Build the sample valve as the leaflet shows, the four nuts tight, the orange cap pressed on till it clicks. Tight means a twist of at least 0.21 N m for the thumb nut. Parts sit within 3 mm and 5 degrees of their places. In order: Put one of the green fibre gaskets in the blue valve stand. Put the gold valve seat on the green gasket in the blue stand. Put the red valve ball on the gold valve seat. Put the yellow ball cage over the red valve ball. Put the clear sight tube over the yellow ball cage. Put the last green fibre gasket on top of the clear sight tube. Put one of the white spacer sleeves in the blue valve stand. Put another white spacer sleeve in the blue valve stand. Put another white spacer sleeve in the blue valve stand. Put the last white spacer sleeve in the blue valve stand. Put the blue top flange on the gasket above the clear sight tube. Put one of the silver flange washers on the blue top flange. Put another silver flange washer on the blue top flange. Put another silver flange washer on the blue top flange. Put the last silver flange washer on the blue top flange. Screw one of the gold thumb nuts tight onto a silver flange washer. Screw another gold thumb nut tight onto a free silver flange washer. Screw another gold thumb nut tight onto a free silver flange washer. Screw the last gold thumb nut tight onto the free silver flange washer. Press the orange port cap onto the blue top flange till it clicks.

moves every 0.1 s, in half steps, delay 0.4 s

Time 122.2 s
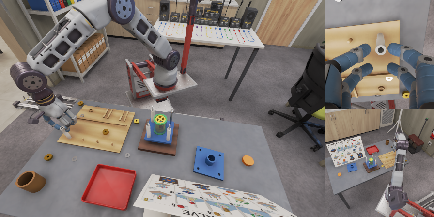C546 R402633348500600500403500525025t518479647i518520646m482520647r482480646e463534410

Rt500503500i500499500m500498500r500501500
Rt500506500i500495500m500495500r500505500
Rt500506500
Rt500506500i500495500m500495500r500505500
Rt500506500i500495500m500494500r500505500
Ri500495500r500505500
Rt500502499i500498499m500499499r500501500
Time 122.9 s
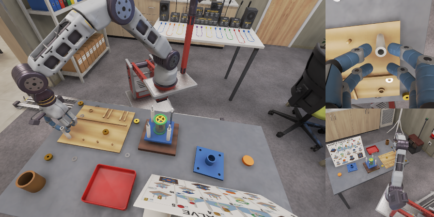C546 R402633348500600500403500525019t518483647i518518647m482517647r482482647e463535410

Rt500506497i500490496m500493497r500507497
Rt500511495i500483493m500487494r500513494
Rt500514493i500480491m500483492r500516492
Rt500514493
Rt500515493i500480491m500487494r500512494
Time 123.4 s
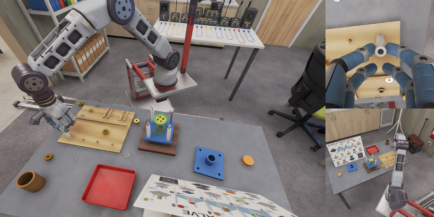C546 R402633348500600500403500525013t518487647i518516647m482511646r482488647e463535410

R500498500
R500492500
R500478500
R500460500
R504438500
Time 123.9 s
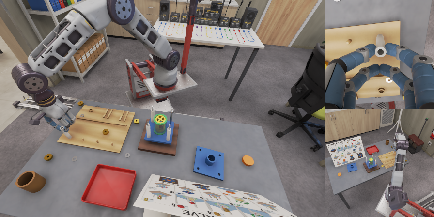C546 R402633348500600500403500525009t518489646i518514646m482505644r482494643e463535410

R517420502
R543412504500502500500
R572410505
R597418507
R614430510501502498500
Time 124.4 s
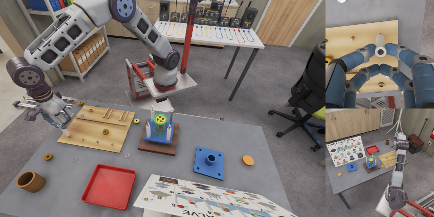C546 R403624348500600500403500525009t518489646i518514646m482505644r482494643e466531412

R624442511
R629450511
R631456512
R631462512501502498500
R633468511
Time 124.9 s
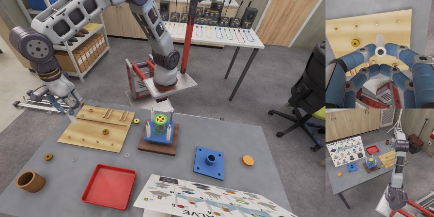C546 R425604351500600500404500527009t518489646i518514646m482505644r482494643e484517423

R633472511501502498500
R635474512500502500500
R635478512
R638480511501502498500
R638484511
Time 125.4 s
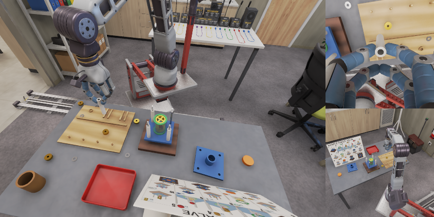C546 R461594356500600500404500528009t518489646i518514646m482505644r482494643e501509437

R636486510499502497500
R631490510
R620494511501502498500
R603498509501502498500
R582502506
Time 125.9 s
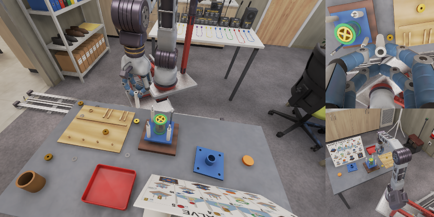C546 R492589359499600500404499529009t518489646i518514646m482505644r482494643e512506449

R561506504
R538508501t500514494i500479490
R517506502
R504502500
hold
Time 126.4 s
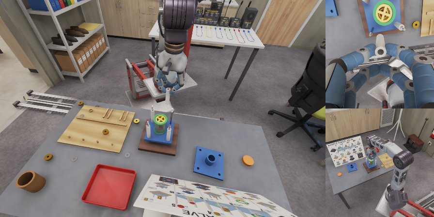C546 R519589363499600500405500531009t518489646i518514646m482505644r482494643e515505454

hold
hold
R500504496
R499508493
R497510492
R497508492
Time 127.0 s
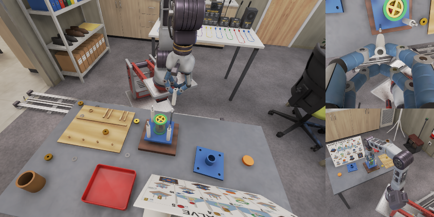C546 R521589363500600500405500531009t518489647i518514646m482505644r482494643e515505454

R499508493
R498508495
R499508497
R501510498
R500510500
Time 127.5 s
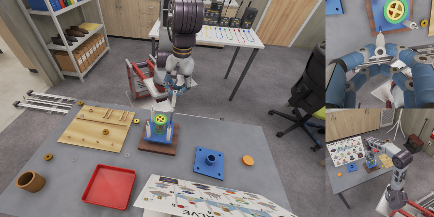C546 R521591361500600500405500531009t518489647i518514646m482505644r482494643e515505451

R500510500
R500510500
R500510500
R500510500
R500510500
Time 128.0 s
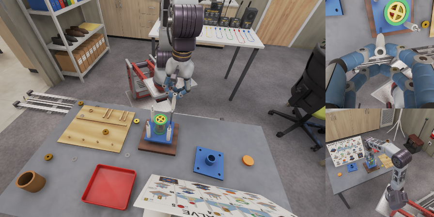C546 R521593361500600500405500531009t518489647i518514646m482505644r482494643e515506450

hold
hold
hold
R500520500
R500544500t501514494i499479491
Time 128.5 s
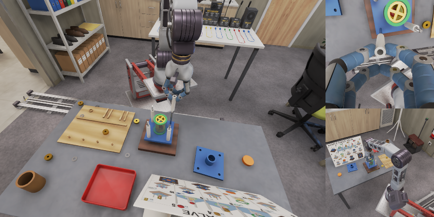C546 R521596361500600500405500531009t518489647i518514646m482505644r482494643e515506450

R500568500
R499578502i499480491
R500580500i499480491
R500570500i499479491
R500554500
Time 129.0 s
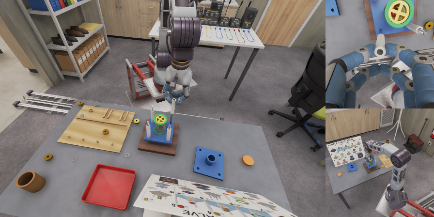C546 R521604361500600500405500531009t519489647i518514646m482505644r482494643e515506447

R502538501
R500520500
hold
R500500500
hold
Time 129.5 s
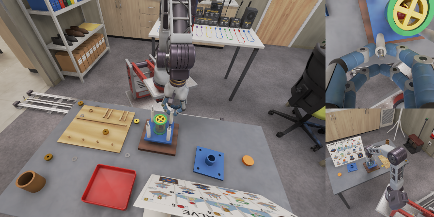C546 R520620361500600500405500531009t519489646i518515646m482505644r482494643e516507440

hold
Rt500507497i500489496m500494497r500506497
Rt499500500i500499500m500499500r500501500
Rt500499500i500501500m500501500r500499500
hold
Rt500499500i500501500m500501500r500499500
Rm500501500
Rt500495500i500504500m500505500r500495500
Rt500491499i500509499m500512501r500489501
Rt500489500i500511500m500516502r500485502
Rt500489500i500512500m500517502r500484502
Rt500492500i500507500m500512501
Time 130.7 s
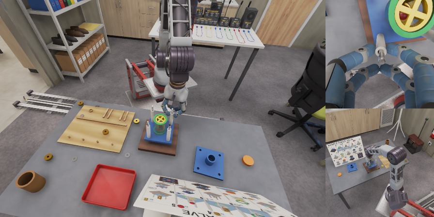C546 R520620361500600500405500531014t518487647i518517647m482507644r482492644e516507439

Ri500503500r500493501
Ri500499500
Ri500499500m500502500
R500488500
R500466500
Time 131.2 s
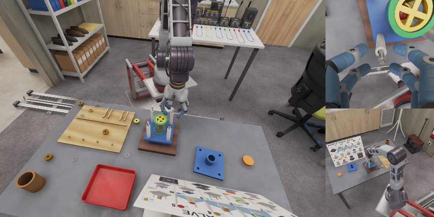C546 R520620361500600500405500531042t519472647i518530647m482526646r482474646e516507439

R500442500
R500428500
R505428494
R513444484
R525472468
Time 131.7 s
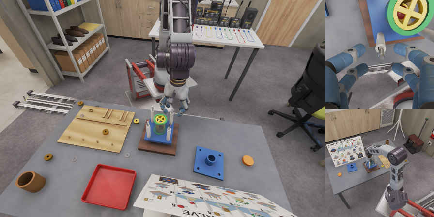C546 R520614361500600500405500531042t519471646i518529647m482529646r482472647e515507443

R541498449
R557524430
R568544413500498500500
R574560407
R576568406
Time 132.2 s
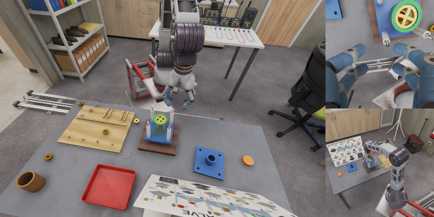C546 R527604353500600500405500531042t519471646i518529647m482529646r482472647e516507442

R573574409
R571576413498498499500
R565574421
R556566430
R541556445
